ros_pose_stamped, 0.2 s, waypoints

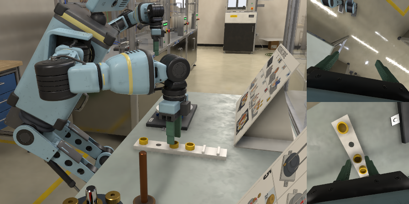R 410 -527 45, 1 0 -100, 49 87 1, 41. L 406 261 176, 0 1 -100, 0 100 1, 110. Base. Camera 310 -1318 422, 5 95 -32, 100 -5 -1
right_pose: {position: {x: 0.4095, y: -0.5266, z: 0.0452}, orientation: {x: 0.251, y: 0.968, z: 0.003, w: 0.004}}
right_gripper: {position: 0.0411}
left_pose: {position: {x: 0.4064, y: 0.2607, z: 0.1759}, orientation: {x: 0.001, y: -1.000, z: -0.004, w: 0.000}}
left_gripper: {position: 0.1100}
base: {forward: 0.0000, left: 0.0000, turn_left: 0.000}

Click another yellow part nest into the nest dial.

right_pose: {position: {x: 0.4093, y: -0.5273, z: 0.0293}, orientation: {x: 0.251, y: 0.968, z: 0.003, w: 0.005}}
left_pose: {position: {x: 0.4064, y: 0.2611, z: 0.1758}, orientation: {x: 0.001, y: -1.000, z: 0.000, w: 0.000}}
base: {forward: 0.0001, left: 0.0005, turn_left: 0.000}
